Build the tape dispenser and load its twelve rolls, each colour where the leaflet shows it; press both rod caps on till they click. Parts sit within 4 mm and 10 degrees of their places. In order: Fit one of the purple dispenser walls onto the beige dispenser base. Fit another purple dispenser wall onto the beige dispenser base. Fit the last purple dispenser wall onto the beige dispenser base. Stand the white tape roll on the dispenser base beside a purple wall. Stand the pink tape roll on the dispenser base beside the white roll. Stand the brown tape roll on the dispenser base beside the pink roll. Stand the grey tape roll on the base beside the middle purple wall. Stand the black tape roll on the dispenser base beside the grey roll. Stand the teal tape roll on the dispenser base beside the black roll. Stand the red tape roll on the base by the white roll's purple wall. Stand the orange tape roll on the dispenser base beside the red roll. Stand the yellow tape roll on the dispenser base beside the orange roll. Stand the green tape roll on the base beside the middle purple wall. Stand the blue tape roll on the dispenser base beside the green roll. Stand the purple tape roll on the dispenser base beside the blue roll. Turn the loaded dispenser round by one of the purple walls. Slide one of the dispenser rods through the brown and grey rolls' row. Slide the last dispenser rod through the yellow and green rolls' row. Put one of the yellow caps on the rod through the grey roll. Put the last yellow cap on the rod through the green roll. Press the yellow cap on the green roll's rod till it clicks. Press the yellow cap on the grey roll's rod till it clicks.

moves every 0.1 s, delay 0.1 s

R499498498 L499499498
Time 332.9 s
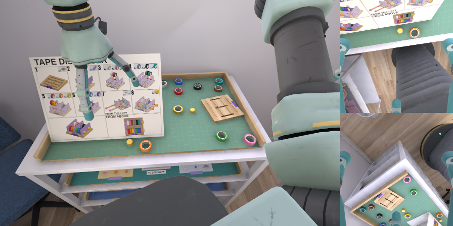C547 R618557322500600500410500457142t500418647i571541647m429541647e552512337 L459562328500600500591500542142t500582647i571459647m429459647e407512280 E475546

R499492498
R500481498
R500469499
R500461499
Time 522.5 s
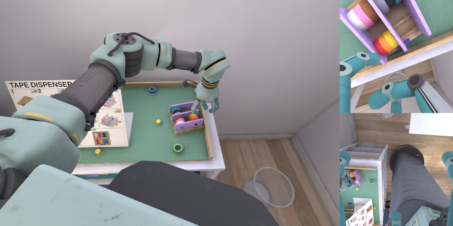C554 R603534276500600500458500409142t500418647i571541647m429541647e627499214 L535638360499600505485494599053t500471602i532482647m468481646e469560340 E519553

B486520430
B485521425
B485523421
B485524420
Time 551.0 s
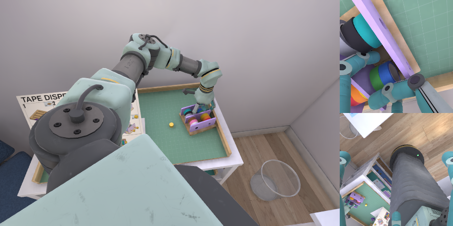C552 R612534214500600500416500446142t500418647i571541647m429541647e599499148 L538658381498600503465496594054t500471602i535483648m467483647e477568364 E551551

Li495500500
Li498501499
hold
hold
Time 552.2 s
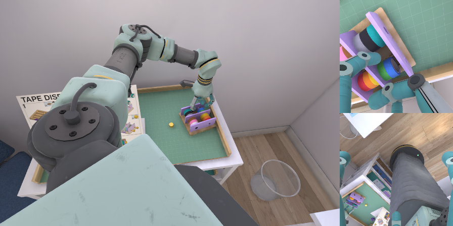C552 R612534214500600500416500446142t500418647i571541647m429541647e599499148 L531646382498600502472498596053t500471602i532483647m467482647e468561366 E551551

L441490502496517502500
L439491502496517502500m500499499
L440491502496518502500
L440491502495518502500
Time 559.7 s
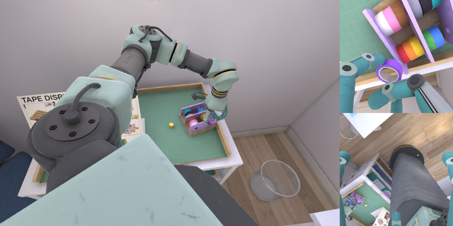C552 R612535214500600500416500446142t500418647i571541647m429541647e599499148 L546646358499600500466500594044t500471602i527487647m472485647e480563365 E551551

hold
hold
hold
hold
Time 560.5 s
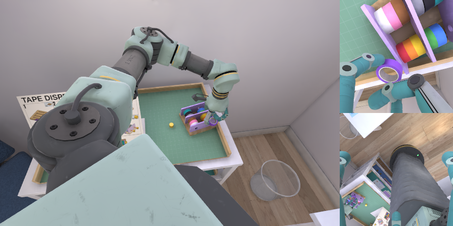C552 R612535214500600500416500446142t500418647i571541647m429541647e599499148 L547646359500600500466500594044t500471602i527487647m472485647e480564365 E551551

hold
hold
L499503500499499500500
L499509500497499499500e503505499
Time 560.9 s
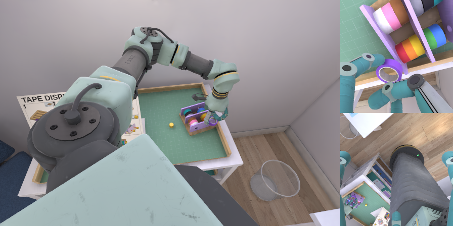C552 R612535214500600500416500446142t500418647i571541647m429541647e599499148 L547646359500600499466501594044t500471602i527487647m472485647e480564365 E551551

L499514500495499498500
L498516500493499497500
L497516502493500497500
L497514504494500498500
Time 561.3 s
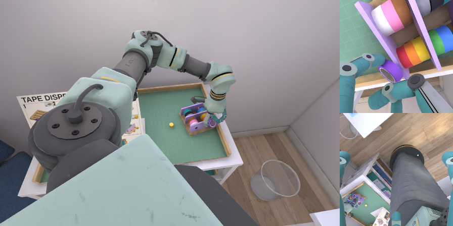C552 R612535214500600500416500446142t500418647i571541647m429541647e599499148 L547652359503600491465509593044t500471602i527487647m472485647e479567365 E551551

L497510505496500498500
L497506505
L498502504499500499500
hold
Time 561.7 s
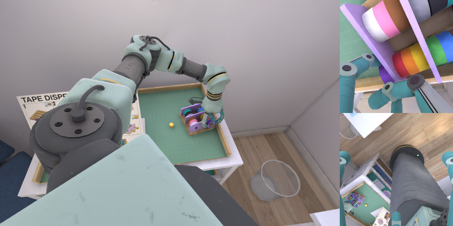C552 R612535214500600500416500446142t500418647i571541647m429541647e599499148 L546656361504599488465513593044t500471602i527486647m472485647e478570364 E551551

L501497495501500500500
L502493490504500501500
L502481490505500502500
L501469495506500502500
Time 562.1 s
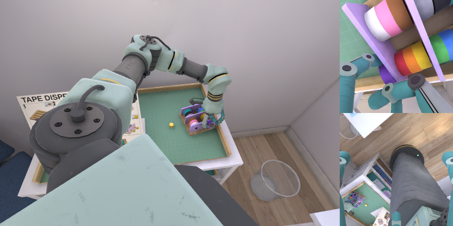C552 R612535214500600500416500446142t500418647i571541647m429541647e599499148 L547653358503600491465510593044t500471602i527486647m472485647e479568364 E551551

L497463507506500502500
L492467518505500502500
L487479532504500502500
L483490542
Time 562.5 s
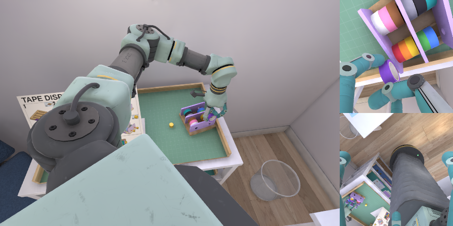C552 R612535214500600500416500446142t500418647i571541647m429541647e599499148 L545642365501600498465502594044t500471602i527486647m472485647e477561366 E551551

L481497548502500501500
L481499547502500501500
L485507536
L490514522
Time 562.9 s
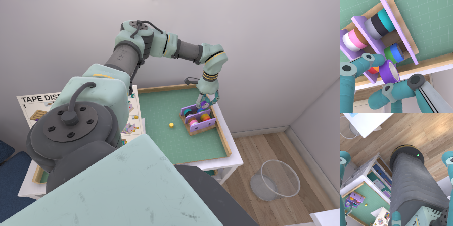C552 R612535214500600500416500446142t500418647i571541647m429541647e599499148 L538642381500600500465500594044t500471602i527486647m472485647e473560366 E551551

L495512510
L498505503
hold
L499499498501500500500
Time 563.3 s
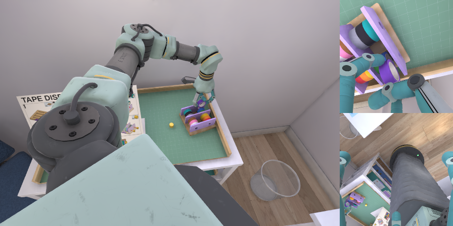C552 R612535214500600500416500446142t500418647i571541647m429541647e599499148 L537646384499600500465500594044t500471602i527486647m472485647e474562366 E551551

hold
L499498499
hold
hold
L500499500507500502500
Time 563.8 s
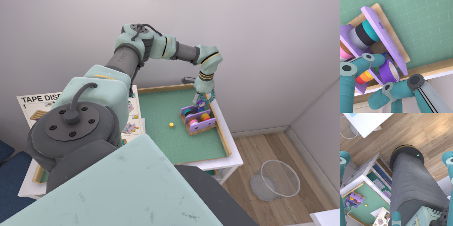C552 R612535214500600500416500446142t500418647i571541647m429541647e599499148 L537646384499600500465499594044t500471602i527486647m472485647e473562366 E551551

L500500502512500504500
L500503501511501504500
L499507500
L499513500499500500500
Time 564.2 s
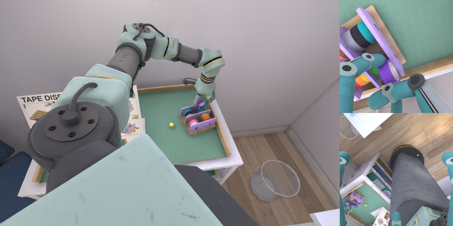C552 R612535214500600500416500446142t500418647i571541647m429541647e599499148 L537646385495599512466487593044t500471602i527486647m472485647e475562366 E551551

L499517500495500498500
L498519501494500497500
L498518500495500497500
L499515499e505508498
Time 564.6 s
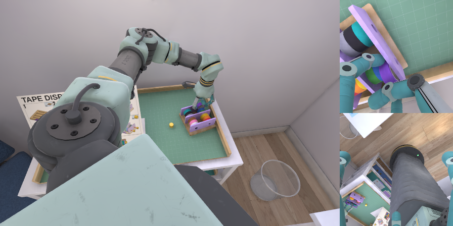C552 R612535214500600500416500446142t500418647i571541647m429541647e599499148 L537653385497600506465493594044t500471602i527486647m472485647e476566365 E551551

L500511498
hold
hold
L499499499
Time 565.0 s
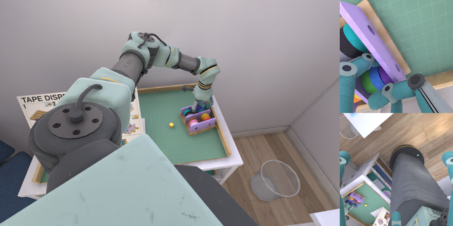C552 R612535214500600500416500446142t500418647i571541647m429541647e599499148 L537657385498600505465495594044t500471602i527486647m472485647e477567365 E551551

hold
hold
Li503498500m497498500
hold
hold
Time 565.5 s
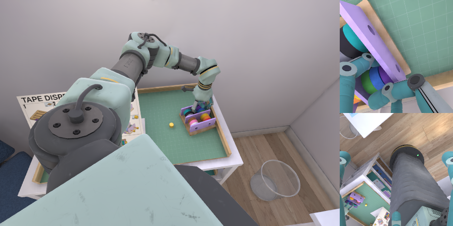C552 R612535214500600500416500446142t500418647i571541647m429541647e599499148 L537657385498600505465495594046t500471602i528486647m471484647e477567365 E551551

Li503498500m497498500
Li503497500
hold
hold
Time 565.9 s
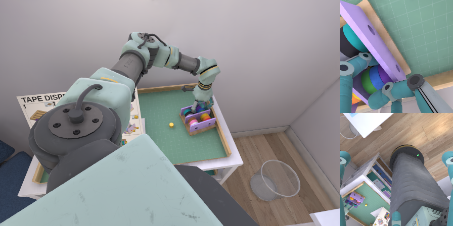C552 R612535214500600500416500446142t500418647i571541647m429541647e599499148 L537657385498600505465495594051t500471602i532483647m468482647e477567365 E551551

hold
hold
hold
hold
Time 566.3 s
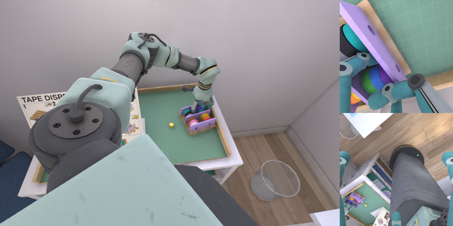C552 R612535214500600500416500446142t500418647i571541647m429541647e599499148 L537657385498600505465495594052t500471602i532482647m467482647e477567365 E551551

L499487499
L499476498499500500500
L500467492
L500468482
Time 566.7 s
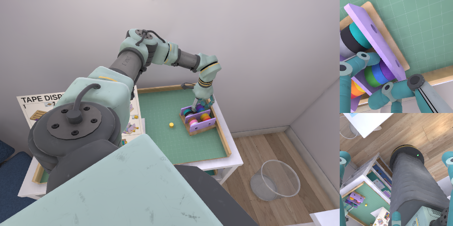C552 R612535214500600500416500446142t500418647i571541647m429541647e599499148 L537651384499600504465496594053t500471602i532482647m467482647e475564365 E551551

L500474467498500499500
L499482456
L499488451497500499500
L500490455497500499500i500499499
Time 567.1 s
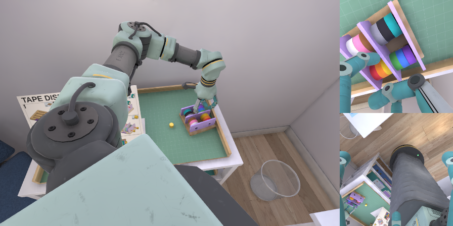C552 R612535214500600500416500446142t500418647i571541647m429541647e599499148 L537643370500600502465498594052t500471602i532482647m467482647e471560366 E551551

L500498466
L500505478
L499507489
L499503495499500500500
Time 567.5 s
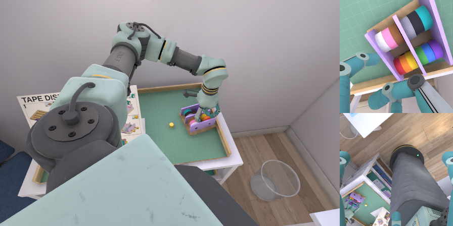C552 R612535214500600500416500446142t500418647i571541647m429541647e599499148 L537644361500600500465500594053t500471602i532481646m467482647e471561366 E551551

hold
hold
hold
Lt500511518i491506500m509505499
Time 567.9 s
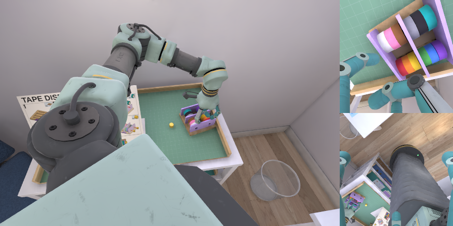C552 R612535214500600500416500446142t500418647i571541647m429541647e599499148 L537644360500600500465501594053t500471602i532481646m467482647e471562366 E551551

Lt500545540i498501500m502501499
Lt500565539i507496500m493495499
Lt500558523i517490500m483490500
Lt500545506i520489500m480488500
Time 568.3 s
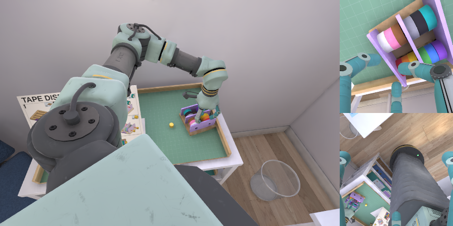C552 R612535214500600500416500446142t500418647i571541647m429541647e599499148 L537644360500600499465501594061t500532645i536479647m464479647e471562366 E551551

Lt500525501i514492500m486492500
Lt500514500
hold
hold
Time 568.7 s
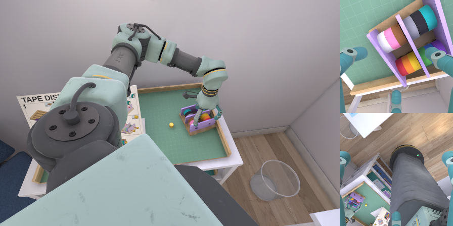C552 R612535214500600500416500446142t500418647i571541647m429541647e599499148 L537644360500600499465501594099t500558647i550471647m450471647e471562366 E551551

hold
L499508500
L498517501
L498522500
L499520500501500500500
L499513500
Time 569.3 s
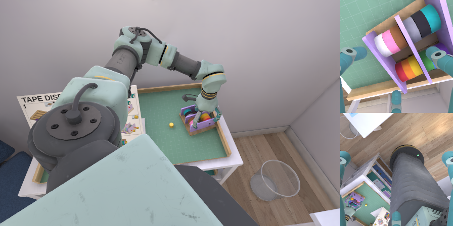C552 R612535214500600500416500446142t500418647i571541647m429541647e599499148 L537651361500600499465501594099t500558647i550471647m450471647e472565365 E551551

hold
hold
hold
Lt500494500i496502500m504502500
Lt500486500i490506500m511506500
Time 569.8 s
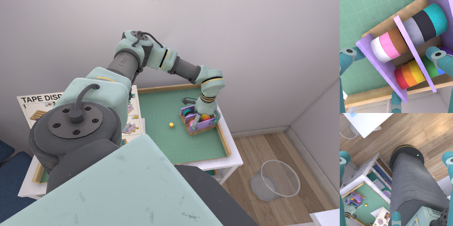C552 R612535214500600500416500446142t500418647i571541647m429541647e599499148 L537653361500600500465500594099t500558647i550471647m450471647e472566365 E551551

Lt500488500i490506500
Li496502500m504502500
Lt500502500i496502500m504502500
Lt500497499i495503499m505503499
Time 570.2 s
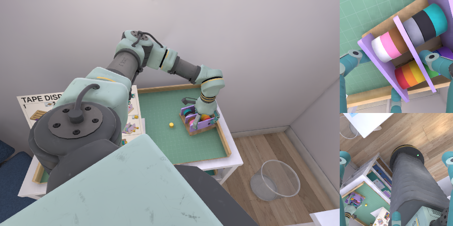C552 R612535214500600500416500446142t500418647i571541647m429541647e599499148 L537653361500600500465500594079t500547647i542476647m459476647e472566365 E551551

Lt500490498i488508498m512508498
Lt500483497i481511496m519512496
Lt500482496i482512495m518512495
Lt500497500i507500501m493500501
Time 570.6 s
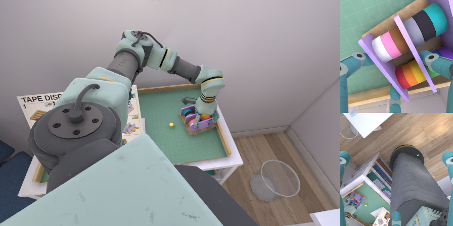C552 R612535214500600500416500446142t500418647i571541647m429541647e599499148 L537653361500600500465500594063t500546646i529478645m471478645e472566365 E551551

Li512498502m487498502
Li514498502m486497502
Lt500496500i510501501m490501501
Lt500496500
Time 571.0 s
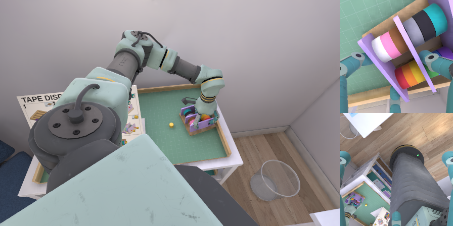C552 R612535214500600500416500446142t500418647i571541647m429541647e599499148 L537653361500600500465500594076t500546647i539475647m461475647e472566365 E551551

L498499498500501500500t500495500i504503500m497503500
L493499491500506500500i501503500m499503500
L487499483500512500500i499503500m501503500
L482499477500517500500t500494500i498504500m502503500e490496501
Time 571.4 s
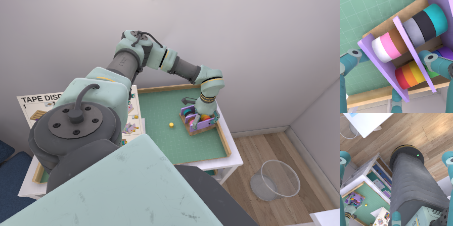C552 R612535214500600500416500446142t500418647i571541647m429541647e599499148 L536653359500600500469500595081t500546647i543476647m456476647e471566365 E551551

L480499476500518500500i497504499m503504499e490495501
L480499476499518500500t500493499i496504499m504504499e491494501
L479499477499518500500m505504499e490497500
L480499477499519500500i496504500m505504500
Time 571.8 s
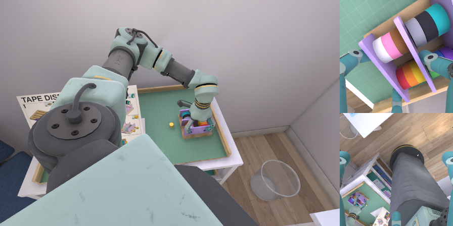C552 R612534214500600500416500446142t500418647i571541647m429541647e599499148 L529653351500600500492500600078t500546647i541477647m458477647e466564366 E551551

L480499478500519500500t500492499i496505500
L480499478500518500500i495505500m504503500
L480499478500518500500t500491498m504503499
L480499479500518500500
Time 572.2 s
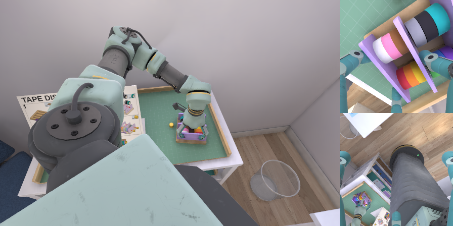C552 R612535214500600500416500446142t500418647i571541647m429541647e599499148 L522653343500600500516500599075t500546647i539477647m461478647e462564365 E551551

L481499479500519501500t500490498i496505499
L482499480500518501500i496506499
L483499482500516500500
L488499488500510500500t500489498m502504500
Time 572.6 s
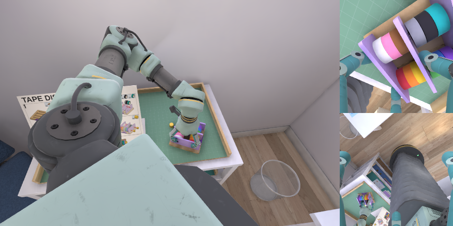C552 R612535214500600500416500446142t500418647i571541647m429541647e600499148 L515653335500600500539500592073t500546647i538477647m463477646e459563365 E551551

L494499494499505500500
Li497507499
Lt500489498m501504500
Lt500488498
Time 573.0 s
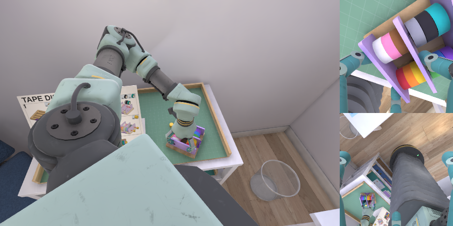C552 R612535214500600500416500446142t500418647i571541647m429541647e600499148 L513653333500600500545500589073t500546646i538477647m463477647e458563365 E551551

Lt500493499i502505499m496502500
Lt500503500i511500500m487497500
Lt500506500i513499500m485496500
Lt500508500i513498499m486495499
Lt500508500i509497499m496496499
